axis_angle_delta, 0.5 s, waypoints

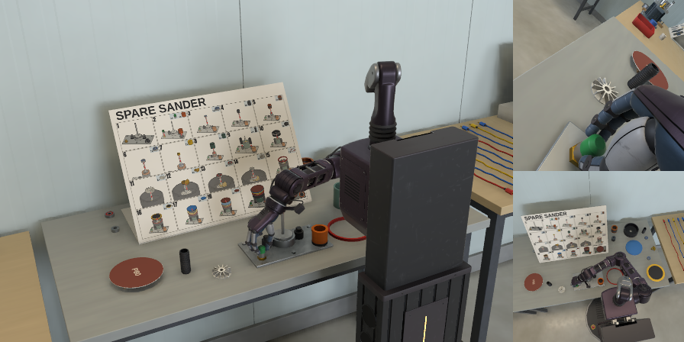R 252 245 42, -6 1 -100, 1 100 1, 18, tips 11 24 104, 20 54 105, 5 56 105, -9 36 47, -18 35 43. Base. Camera -1074 844 952, 83 -37 -42, -42 -91 -4

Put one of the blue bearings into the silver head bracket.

position: 0.0 0.0 -0.1; rotation: -0.92 0.16 -0.36 0.1; gripper: 3.3; thumb: 0.1 -0.7 0.0; index: 0.0 0.8 0.0; middle: 0.0 0.6 0.0; ring: 0.0 -0.2 0.6; little: 0.0 -0.2 0.4
base: 0.0 0.0 0.0
